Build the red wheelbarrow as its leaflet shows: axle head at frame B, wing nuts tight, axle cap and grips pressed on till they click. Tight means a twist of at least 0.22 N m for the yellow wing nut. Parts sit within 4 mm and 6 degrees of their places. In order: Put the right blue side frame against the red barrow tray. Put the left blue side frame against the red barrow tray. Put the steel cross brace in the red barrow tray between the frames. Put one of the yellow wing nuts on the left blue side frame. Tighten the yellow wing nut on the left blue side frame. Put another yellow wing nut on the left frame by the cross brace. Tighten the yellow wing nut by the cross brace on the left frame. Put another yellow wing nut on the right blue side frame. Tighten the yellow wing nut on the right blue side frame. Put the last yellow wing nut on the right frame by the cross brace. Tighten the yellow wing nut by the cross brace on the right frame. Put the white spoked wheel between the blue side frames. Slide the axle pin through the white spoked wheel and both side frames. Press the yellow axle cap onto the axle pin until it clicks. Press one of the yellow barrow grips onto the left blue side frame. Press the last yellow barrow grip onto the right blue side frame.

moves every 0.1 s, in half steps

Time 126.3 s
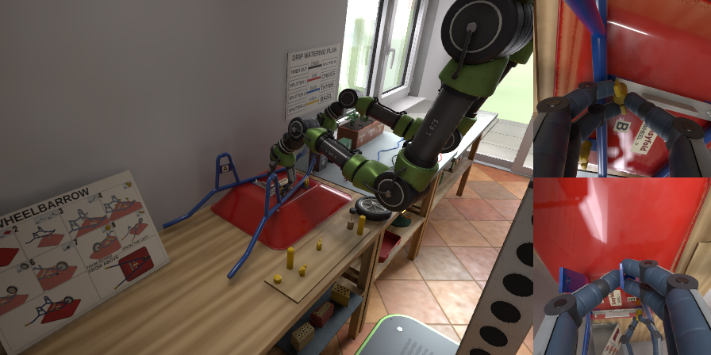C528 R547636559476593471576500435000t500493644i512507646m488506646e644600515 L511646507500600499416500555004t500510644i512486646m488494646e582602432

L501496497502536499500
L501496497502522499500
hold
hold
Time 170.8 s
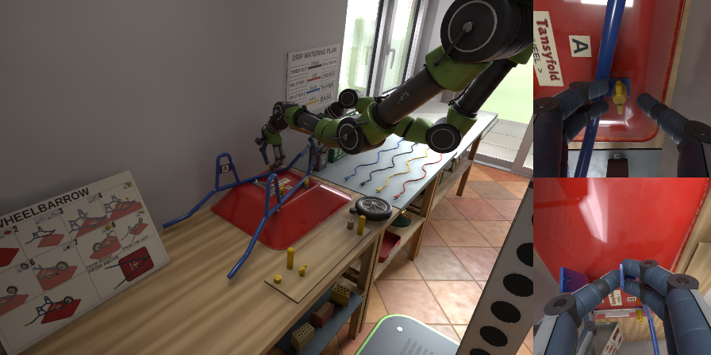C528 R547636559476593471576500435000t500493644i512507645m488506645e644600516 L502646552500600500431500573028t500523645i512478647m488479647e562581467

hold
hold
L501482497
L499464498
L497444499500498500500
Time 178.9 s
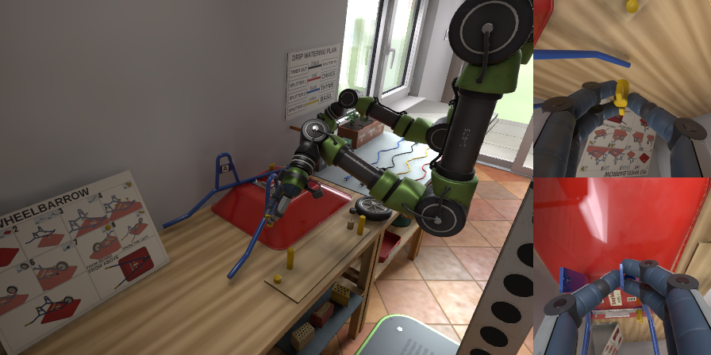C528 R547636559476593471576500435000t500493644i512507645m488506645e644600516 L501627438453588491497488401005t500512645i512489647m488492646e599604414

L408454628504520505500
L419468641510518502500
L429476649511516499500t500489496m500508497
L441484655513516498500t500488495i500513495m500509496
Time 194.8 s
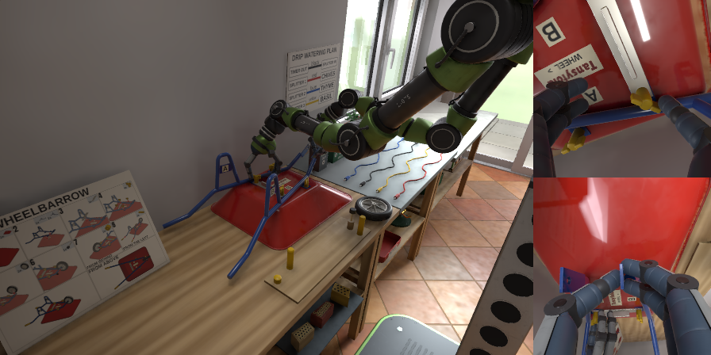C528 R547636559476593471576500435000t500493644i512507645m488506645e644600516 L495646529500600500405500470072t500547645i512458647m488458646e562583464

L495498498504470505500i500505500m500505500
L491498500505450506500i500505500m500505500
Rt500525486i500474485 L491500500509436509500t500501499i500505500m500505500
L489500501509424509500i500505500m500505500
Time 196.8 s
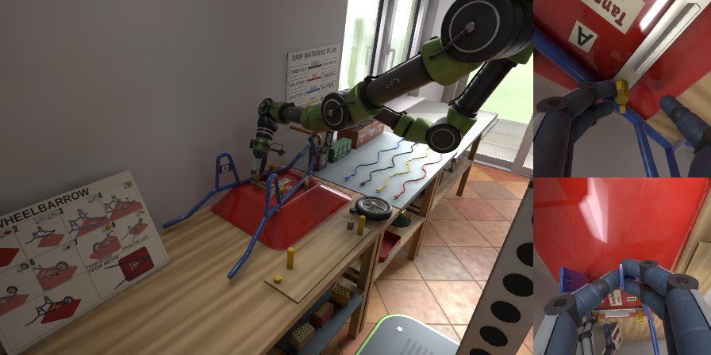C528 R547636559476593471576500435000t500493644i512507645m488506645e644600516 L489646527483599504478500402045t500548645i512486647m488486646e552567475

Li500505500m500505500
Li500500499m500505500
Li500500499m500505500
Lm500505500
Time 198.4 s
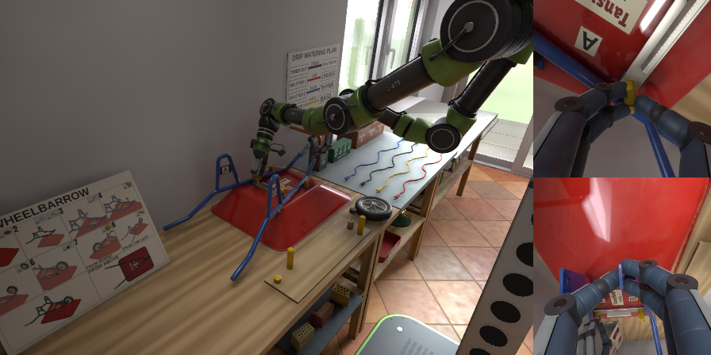C528 R547636559475593471576500435000t500493645i512506645m488506645e644600515 L489646528484599506469501405003t500521642i512498646m488503645e553570474

L499498489499550503500
L499498489499552503500
L497498490498554501500
L497498490500554500500
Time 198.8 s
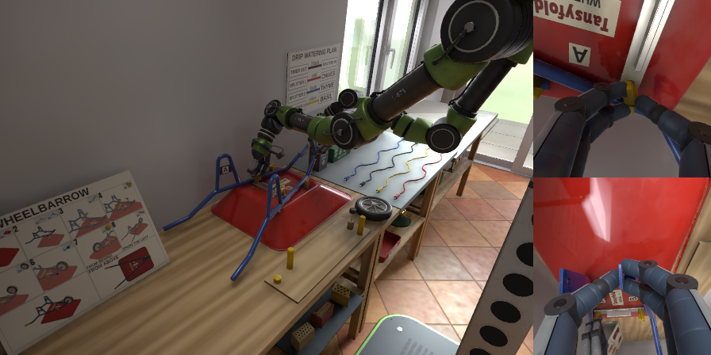C528 R547636559475593471576500435000t500493645i512506645m488506645e644600516 L490646528486599510444500417003t500521642i512499646m488503645e558578468

L497498490500554500500
L496498491501554502500
L496498491499554503500
L496498491499554503500
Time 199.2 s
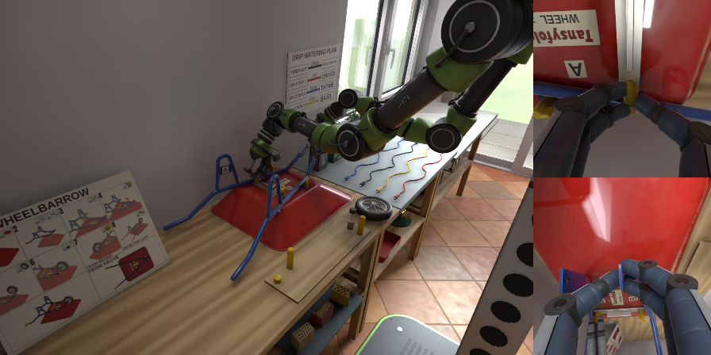C528 R547636559475593471576500435000t500492645i512506645m488506645e644600516 L490646528490599513423501436003t500521642i512498646m488503645e561583463

L496498491499554503500
Rt500526485i500476486m500475485 L494498492501554502500
L494498492501554502500
L494496492501554502500
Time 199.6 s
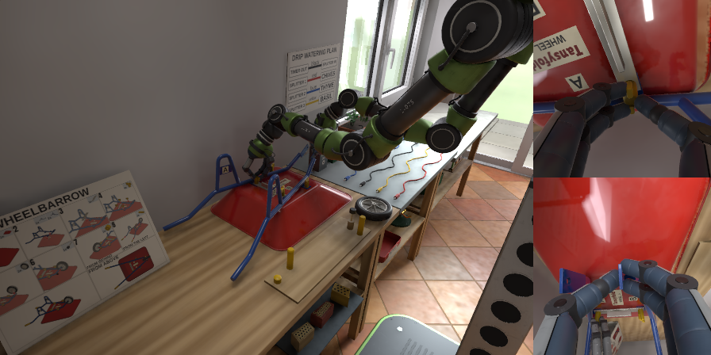C528 R547636559475593471576500435000t500493645i512506645m488506645e644600516 L491646527494599516408501461003t500521642i512498646m488503645e563587458

L493498495501554502500
L493498495501554502500t500481493i500526484
L493498495501554502500
L493496495501554502500
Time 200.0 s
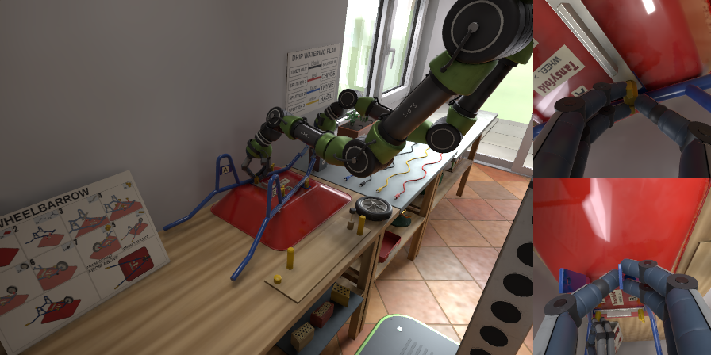C528 R547636559475593471576500435000t500493645i512506645m488506645e644600516 L491646526499599517401501488003t500521642i512498646m488504645e565590453

L491498495501554502500
L492498497501554502500
L492498497501554502500
L492498497501554502500
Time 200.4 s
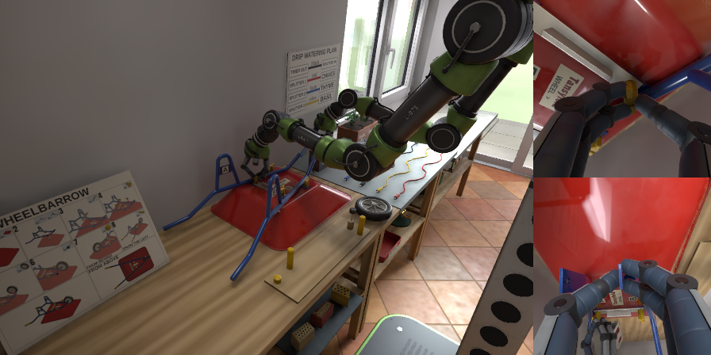C528 R547636559475593471576500435000t500492645i512506645m488506645e644600516 L491646526504599516401501516003t500521642i512498646m488504644e564591451

L492496497502554504500
L492498497502554504500i500527482
L493498499502552504500
L493498499501538502500
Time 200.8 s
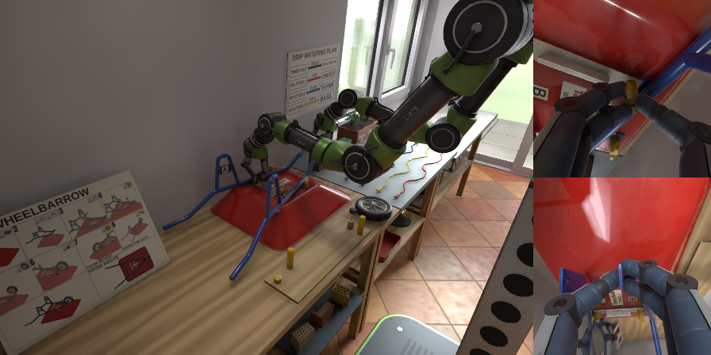C528 R546636559475593471576500435000t500492645i512506645m488506645e644600516 L491646526508599515410501543003t500522642i512498646m488505644e563592449

hold
hold
Li500528482m500518488
hold
hold
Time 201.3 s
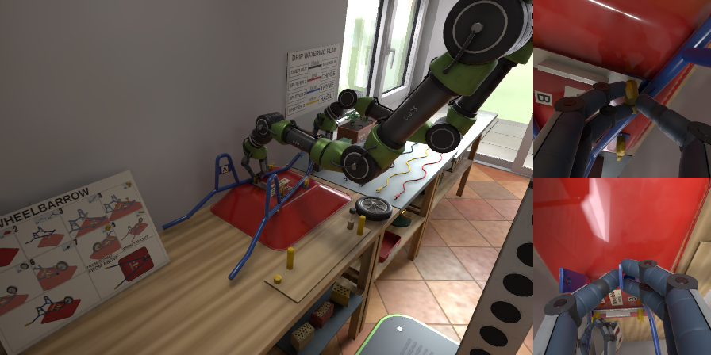C528 R546636559475593471576500435000t500492645i512506645m488506645e644600516 L490646526509599514412501548003t500522642i512498646m488505644e563592449

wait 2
L493496499t500486495i500521488m500512492
L489496501503502501500t500496499i500506497m500504498
L486496502t500501500i500499500m500499500
Rt500527484 L482496504503500501500t500502500i500498500m500498500
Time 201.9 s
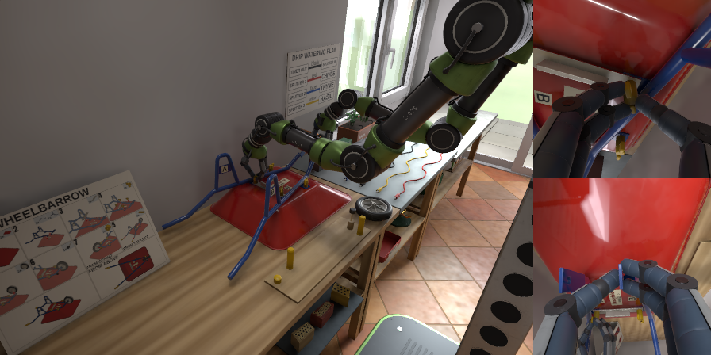C528 R546636559475593471576500435000t500492645i512506645m488506645e644600516 L490646526509598515413501549006t500522642i512495647m488503645e562591449

L482496504499488503500t500504500i500499499m500498499
L486496502494476505500t500506501i500498499m500497499
L492498502487460506500t500505502i500491498m500487499
L496496500482448509500t500503502i500488497m500480498
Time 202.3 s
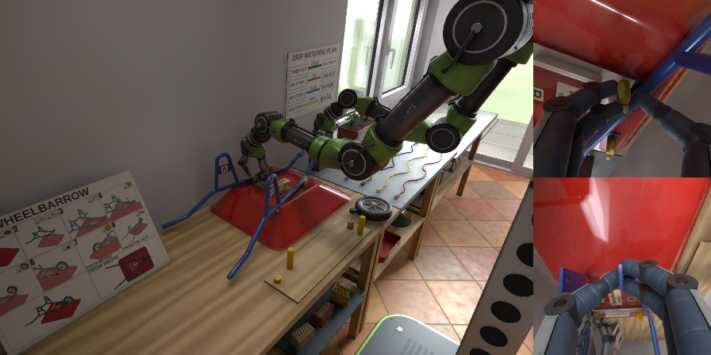C528 R546636559475593471576500435000t500493645i512506645m488506645e644600516 L488646527506599513408500540020t500527643i512487648m488494646e562590451

L498496501479442508500t500500502i500488498m500480499
L501494502479442508500t500497502i500493500m500485500
L503494501483452506500t500495501i500499501m500497501
L503494501488464503500t500494500i500502501m500503501
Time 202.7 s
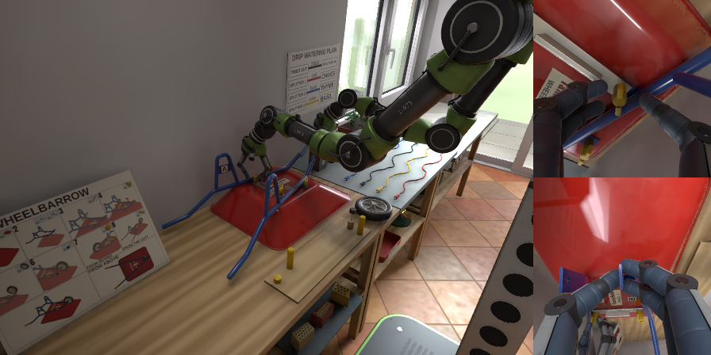C528 R546636559475593471576500435000t500493645i512506645m488506645e644600516 L487646527500600504401500511033t500526646i512477646m488475645e561587457

hold
Lm500503501
L502498499t500499500
hold
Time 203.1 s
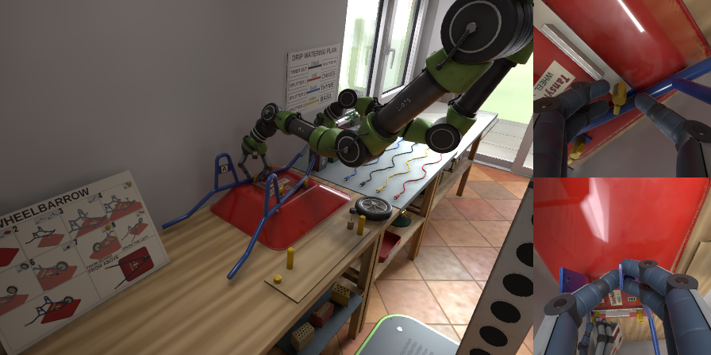C528 R546636559475593471576500435000t500493645i512506645m488506645e644600516 L487645527500600501400500502026t500522645i512479647m488479647e561586459

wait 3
L504498500
hold
hold
L504500500497504499500t500496500i500505500m500505500
L505500502497508499500
L505500502497512499500t500496500i500505500m500505500
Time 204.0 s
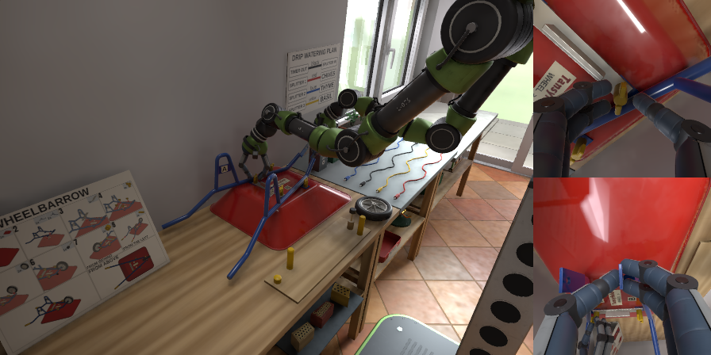C528 R546636559475593471576500435000t500493645i512506645m488506645e644600516 L488646527500600500400500504020t500519645i512482647m488482647e560585459

Lt500496500i500505500m500505500
L504498500500508500500t500496500i500505500m500505500
L504498500500504500500t500496500i500505500m500505500
Lt500496500i500505500m500506500
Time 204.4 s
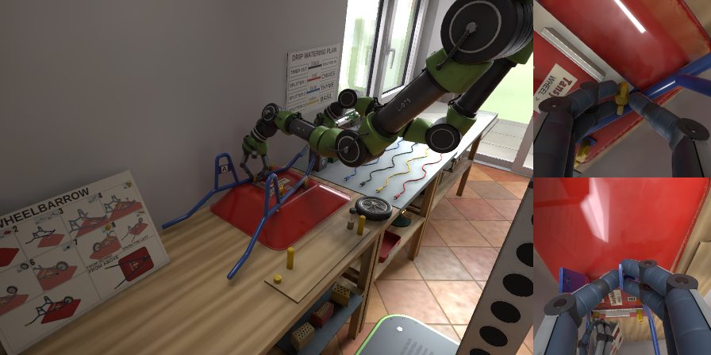C528 R546636559475593471576500435000t500493645i512506645m488506645e644600516 L488646527500600500400500508010t500515645i512488647m488488647e561586459

Lt500501500i500505500m500506500
Lt500501500i500505500m500501500
Li500506500
Lt500487495i500508496m500510495
Lt500475488i500516491m500520491
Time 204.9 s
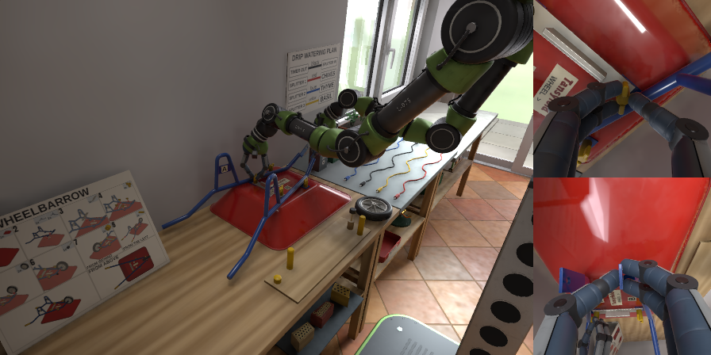C528 R546636559475593471576500435000t500493645i512506645m488506645e644600516 L488646527500600500400500509005t500514645i512493647m488491647e561586459

Lt500467480i500523485m500526485
Lt500469481m500525486
Lt500470482
Li500523487m500526486
hold
hold
L503496501
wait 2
L503494501500514500500
L503496501500526500500
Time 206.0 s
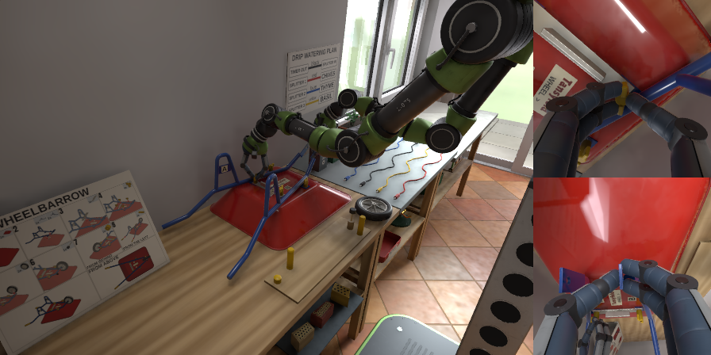C528 R546636559476593471576500435000t500493645i512506645m488506645e644600516 L488646527501600500400501510003t500512644i512493646m488492646e561586459

L503496501500538500500
L502496499501542502500
L502496499501544502500t500471483i500525486m500524487
Rt500527483i500477487m500476486 L502496499501544502500
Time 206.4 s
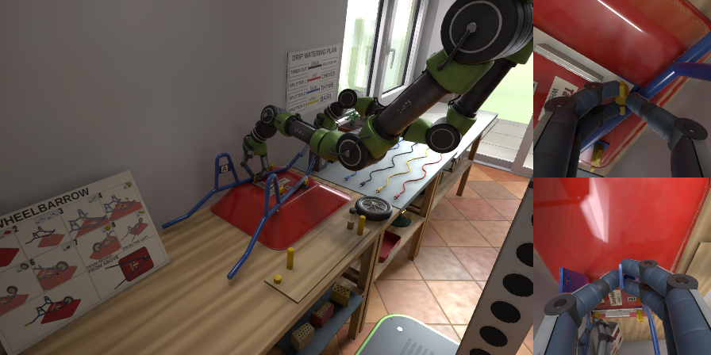C528 R546636559475593471576500435000t500493645i512506645m488506645e644600516 L488646527500600499405501530003t500512644i512491647m488494646e561587456

L502496499500546500500i500527485m500522488
L502496499500544500500
L502496499500538500500
L502496499501528502500
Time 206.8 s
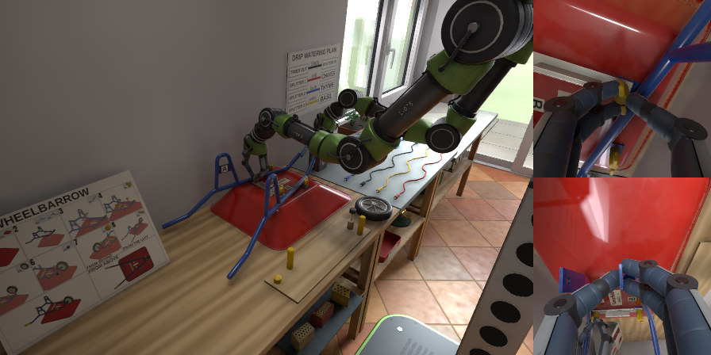C528 R546636559475593471576500435000t500493645i512506645m488506645e644600516 L488646527500600499414501551003t500512644i512490647m488494646e561588454

L502496499501522502500
L502496499501518502500i500528484
L502496499500516500500
L502496499500516500500
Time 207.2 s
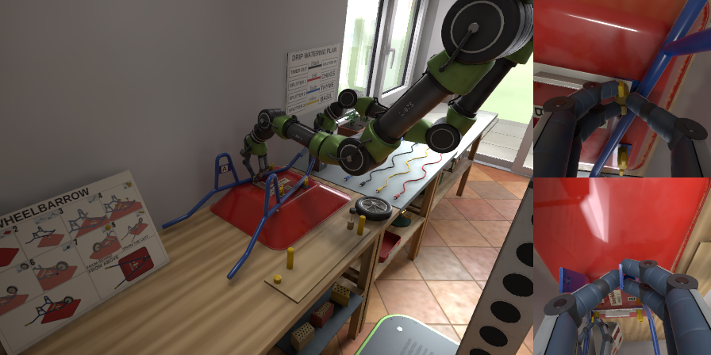C528 R546636559475593471576500435000t500493645i512506645m488506645e644600516 L488646527500600499419500559003t500512644i512490647m488494646e561589454

hold
hold
Li500529483m500521489
hold
hold
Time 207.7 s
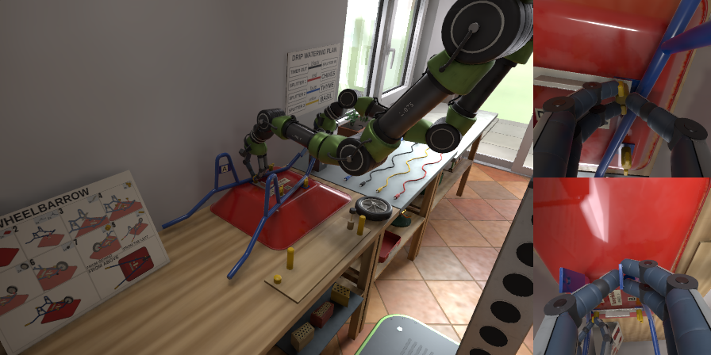C528 R546636559475593471576500435000t500493645i512506645m488506645e644600516 L488646527500600499422501563004t500513644i512489647m488494646e561589453

Lt500485493i500516493m500511495
Lt500499500i500501500m500500499
Lt500501500i500499500m500498500
Lt500503500i500498500m500497500
Lt500503499i500497499m500497499
Lt500508500i500491499m500488500
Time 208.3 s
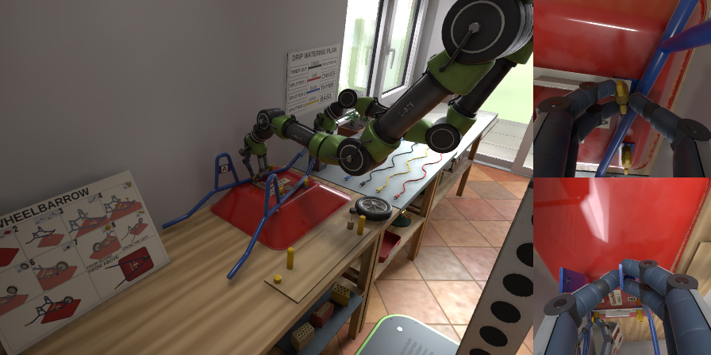C528 R546636559475593471576500435000t500493645i512506645m488506645e644600516 L488646527500600499422500563011t500516644i512486647m488491646e561589453

Lt500509501i500490499m500486500
Lt500505501i500493500m500489501
Li500498500
Lm500499500
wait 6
R504498500t500515493i500488495m500487494
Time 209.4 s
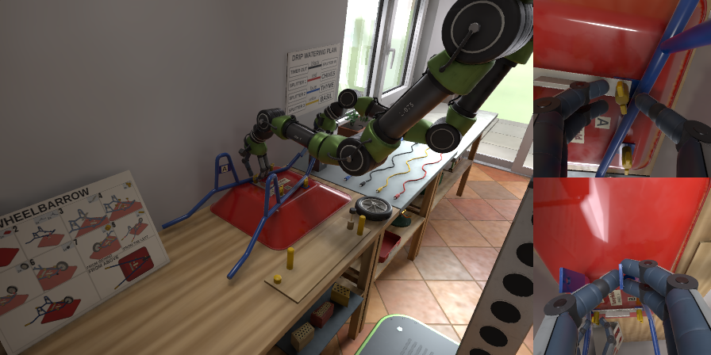C528 R546636559475593471576500435000t500493645i512506645m488506645e644600516 L488646527500600499422500563027t500522645i512478647m488479646e561589453

R506494499t500501500i500499500m500499500 L501500497
R506492499t500498500i500501500m500501500
R506490499t500498500i500502500m500503500
R508478503t500497499i500504499m500504499 L504498498
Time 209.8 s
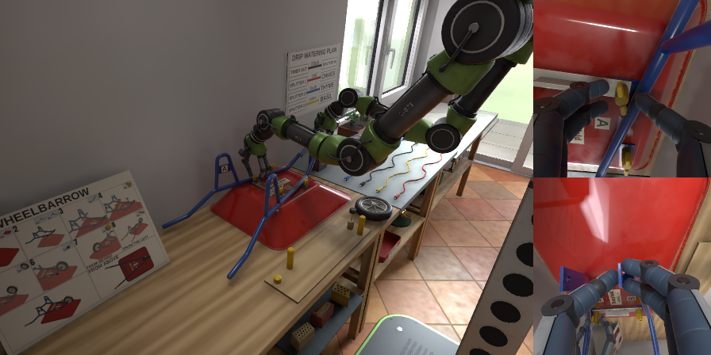C528 R547635560476593471576500435002t500489645i512508646m488508646e644600516 L488646527500600499423500563027t500522645i512478647m488479646e561589453

R511464508t500493499i500508500m500509500
R513448514t500485499i500514500m500514500
R517438516t500486500i500513501m500513501
R518436518t500492501
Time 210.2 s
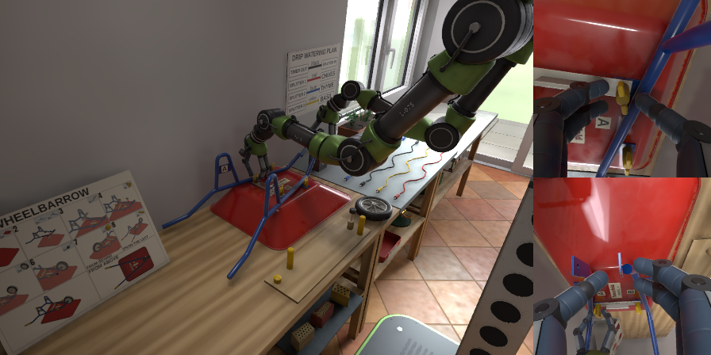C528 R549628562475593472576500435028t500475645i512521646m488521646e644599517 L488646527500600499423500563027t500522645i512478647m488479646e561589453

R517440516
R512456512
R508474507
hold
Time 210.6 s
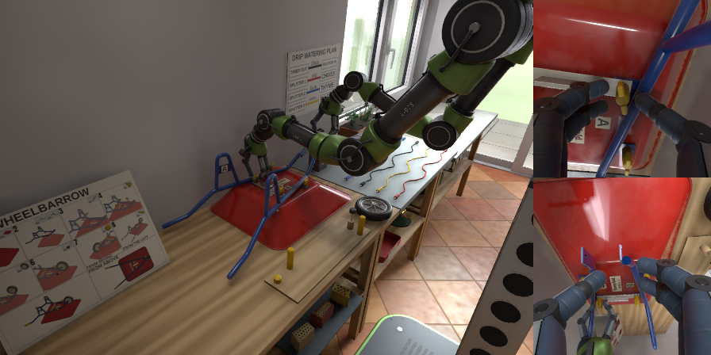C528 R551621564475593472576500435031t500475646i512523646m488523646e643599518 L488646527500600499422500563027t500522645i512478647m488479646e561589453

hold
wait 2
Rt500496501i500505501m500505501
Rt500476503i500524503m500525503
Rt500451498i500549498m500550498
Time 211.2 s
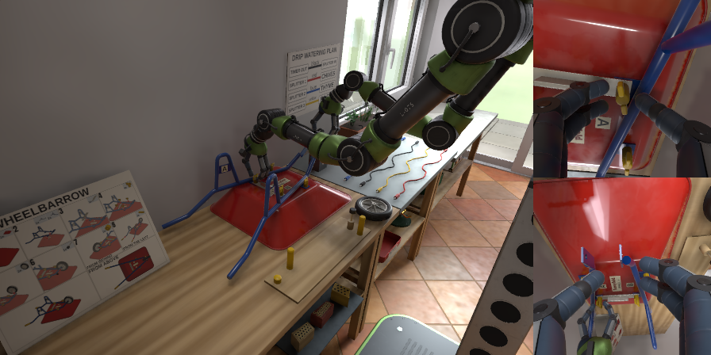C528 R551621564476593471576500435043t500469647i512530648m488530648e643599519 L488646527500600499422500563027t500522645i512478647m488479646e561589453

Rt500433484i500568485m500568485
Rt500447480i500552483m500552483
Rt500466481i500535481m500535481
Rm500515489
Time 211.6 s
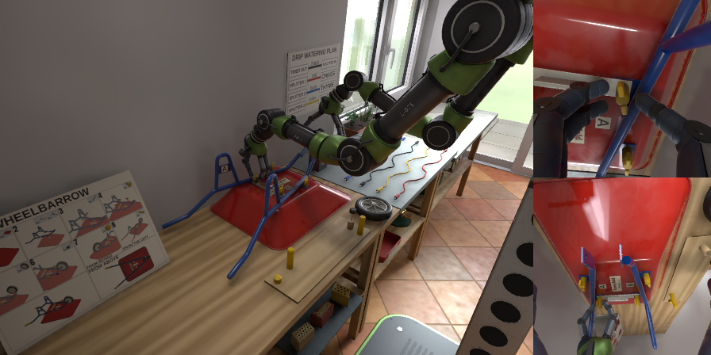C528 R551621564476593471576500435126t500403632i512594635m488595635e643599519 L488646527500600499422500563027t500522645i512478647m488479646e561589453

hold
hold
R496508511506510504500t500509506i500490506m500491505 L500480500502500499500t500505500i500496500m500495500
R493522523514520507500t500513509i500487508m500487508 L500462500
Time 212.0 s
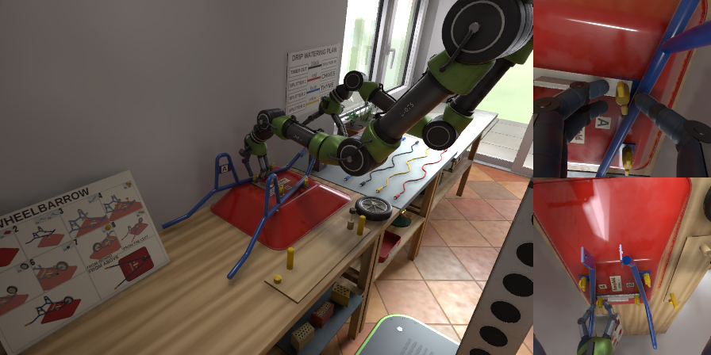C528 R550621564475593472576501435126t500398628i512599631m488600630e643599519 L488646527500600499423500563028t500523645i512478647m488478646e561589453

R493552523529532515500i500488508m500487508 L501442502504496498500i500496500
R500576513543536521500t500508506i500496503m500495503 L506434499503492496500
R512578492556532533500t500504503i500497502m500496503 L530436479502482499500
R522562472563520543500t500506503i500496502m500496502 L560442454500476504500
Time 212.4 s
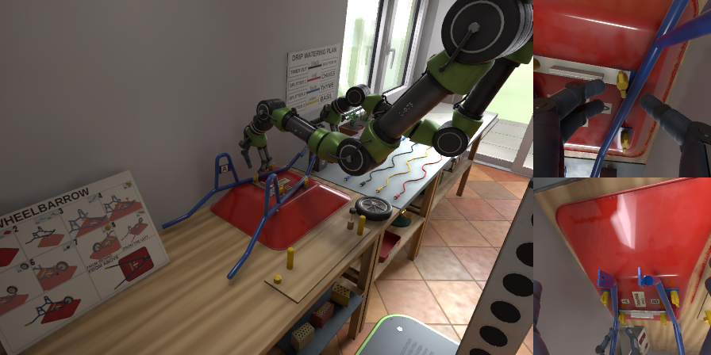C528 R549631568464593495562520424126t500411637i512589638m488589637e651602510 L489636527501600501420500560036t500527645i512474647m488474646e561589453

R529524453563504554500t500501501i500498501m500498502 L593458429498468510500
R529488440560490560500 L617468415499466512500
R525452428553476565500 L628482406499464512500
R521432423544468565500 L628490406501466511500
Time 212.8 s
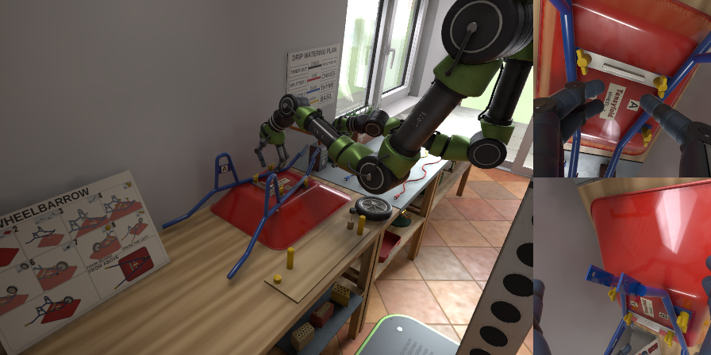C528 R553632561439576522550559437126t500412638i512586639m488587639e672604497 L504631516495600501411496546036t500527645i512474647m488474646e575598442

R515434435532470553500 L600496421502472508500
R509450449520474537500 L568498443502480504500
R504468463511480523500 L541500460
R501478471507482514500 L528502471500492500500
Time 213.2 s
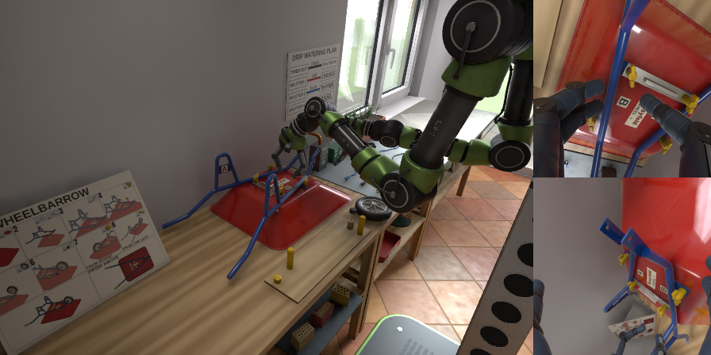C528 R554623553420556522542578454126t500412638i512586639m488587639e682603492 L517630505492600501406492534036t500527645i512474647m488474646e585602431

R501478475504484513500 L526502475500492500500
R504478476503484512500 L526502472500492500500
R506478475503484512500 L526500472500492500500
R506478475506486513500 L526500472500494500500
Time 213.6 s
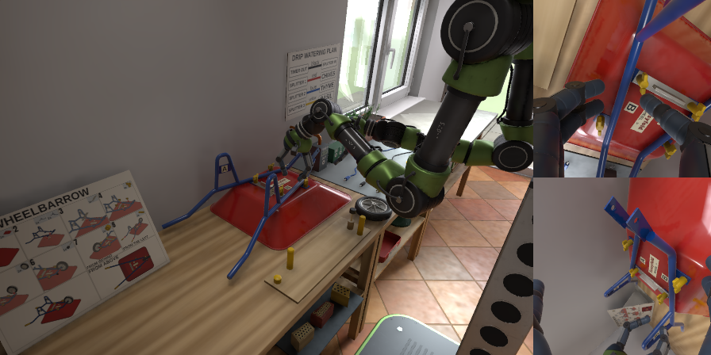C528 R554620549415550517540582459126t500412638i512586639m488587639e684603490 L521631501492600501405492530036t500527645i512474647m488474646e588603427

R505478478506486513500 L526500475500494500500
R504470463509476518500 L538504455502488499500
R506460439511456523500 L559512425503480496500
R510468418511436523500 L577516397501474493500
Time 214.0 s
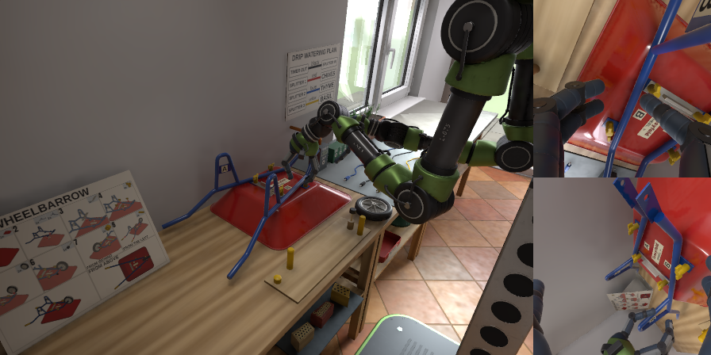C528 R554616544409541508537587467126t500412638i512586639m488587639e685602489 L526631495492600501403492525036t500527645i512474647m488474646e593604421

R514490409511422513500 L586520379499470489500
R518530418506418495500 L580520380498470487500
R523568436504418476500 L570516391498472487500
R528600462500424458500 L553510412497478490500
